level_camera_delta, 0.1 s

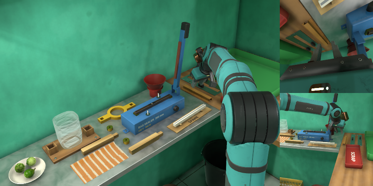R 216 721 1194, -21 86 47, -91 0 -42, 32. Camera 1656, -4 53 84, 100 7 0

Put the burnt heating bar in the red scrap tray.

R473487444500534500497
